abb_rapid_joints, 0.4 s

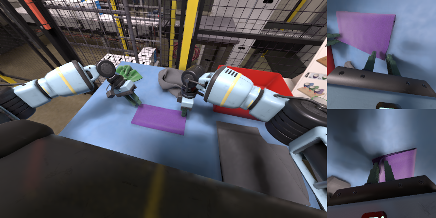R joints 104 8 -89 73 -94 89 -28, 513 -5 29, -15 1 -99, -99 -5 15, 16. L joints 88 56 -69 96 101 -73 -150, 501 248 48, -5 -50 -86, 3 86 -50, 31. Torso joints 406. Base. Head 14 54. Camera 184 18 501, 56 14 -81, 25 -97 0
T_ROB_R: MoveAbsJ [104.0,8.5,-88.9,73.1,-93.8,89.0,-28.0], vmax, fine, tool0;
T_ROB_R: g_MoveTo 16.0;
T_ROB_L: MoveAbsJ [87.8,56.5,-69.0,96.2,101.0,-73.3,-149.8], vmax, fine, tool0;
T_ROB_L: g_MoveTo 30.5;
Set_torso [405.7];
Set_base [0.0,0.0,0.0];
Set_head [14.4,54.5];

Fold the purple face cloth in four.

T_ROB_R: MoveAbsJ [105.1,9.8,-89.8,77.3,-97.7,86.8,-25.0], vmax, fine, tool0;
T_ROB_R: g_MoveTo 29.8;
T_ROB_L: MoveAbsJ [91.4,57.6,-70.0,100.3,96.1,-77.7,-143.6], vmax, fine, tool0;
T_ROB_L: g_MoveTo 33.5;
Set_base [0.0,0.1,0.0];
